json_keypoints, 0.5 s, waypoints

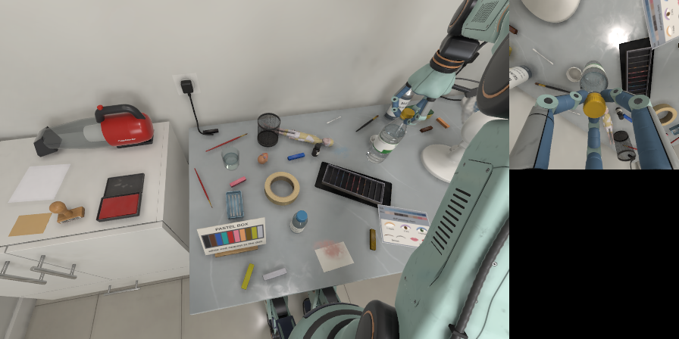R 451 -318 200, -1 0 -100, -27 96 0, 20, tips 0 -18 145, 16 9 145, -15 8 144. Base. Head -10 56. Camera 53 197 635, 55 -10 -83, -18 -98 0
{"arm": {"points": [451.4, -318.5, 320.2, 456.0, -337.5, 200.1, 445.2, -298.9, 200.3], "thumb": [0.0, -18.1, 144.8], "index": [16.2, 9.1, 144.6], "middle": [-15.2, 8.5, 143.9]}, "base": [0.0, 0.0, 0.000], "head": [-0.176, 0.978]}

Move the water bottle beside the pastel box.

{"arm": {"points": [451.1, -318.3, 321.1, 457.1, -342.4, 201.1, 443.9, -293.7, 201.2], "thumb": [0.0, -24.9, 145.0], "index": [22.0, 12.6, 144.8], "middle": [-21.0, 11.7, 144.2]}, "base": [-0.2, -0.2, 0.000]}
